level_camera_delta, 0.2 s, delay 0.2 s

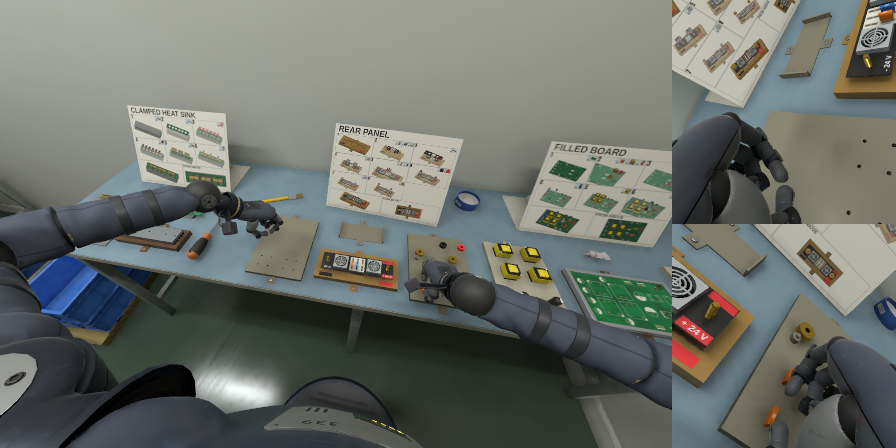R 250 592 278, 0 100 0, 12 0 99, 14, tips 18 27 106, 17 68 108, 6 43 74, -10 40 66, -22 39 59. L -203 533 422, 0 100 0, -82 0 -57, 0, tips 18 -37 107, 19 -56 108, 6 -43 74, -10 -40 66, -22 -39 60. Base. Camera 1427, 0 76 66, 100 0 0

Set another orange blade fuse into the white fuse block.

R500513500t500500500i500500500m500501500r500500499l500500500 L500500500t500500500i499500501m500500500r500500499l501500499
